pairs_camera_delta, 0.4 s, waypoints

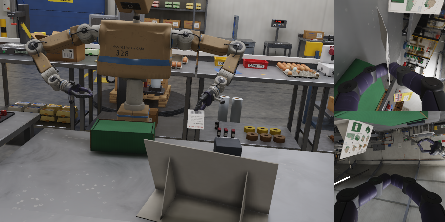R -386 -79 1747, 85 30 -44, 52 -36 77, 0, tips 0 -5 146, 0 8 146. L 141 -4 1672, -56 56 -61, 1 -73 -68, 0, tips 0 6 146, 0 -7 146. Base. Camera 693, 6 -95 -30

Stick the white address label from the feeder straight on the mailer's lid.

R: position x=-3 y=-3 z=+4 rotation rx=-0.2 ry=+0.0 rz=-0.1 thumb thumb_x=+0 thumb_y=+3 thumb_z=-2 index index_x=+0 index_y=-4 index_z=-2 | L: position x=-3 y=-5 z=+4 rotation rx=-0.3 ry=+0.0 rz=-0.2 thumb thumb_x=+0 thumb_y=-4 thumb_z=-2 index index_x=+0 index_y=+5 index_z=-2 | base forward=-32 left=-22 turn_left=+0.2
